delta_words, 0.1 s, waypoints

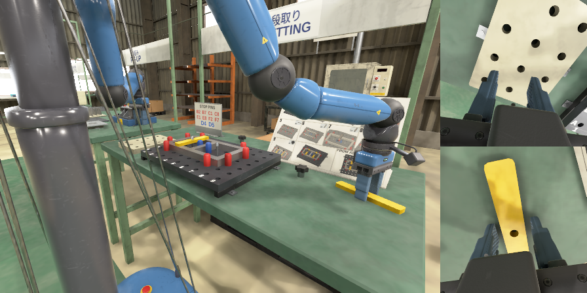R 412 292 519, 0 100 -1, 89 0 46, 46. L -407 182 1054, 0 100 0, 88 0 -48, 42. Base. Camera 306, 0 29 96, 100 0 0

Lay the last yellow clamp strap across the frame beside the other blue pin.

R right 0 tipaway 0 close 40 L up 1 tipaway 0 open 12 B500500500
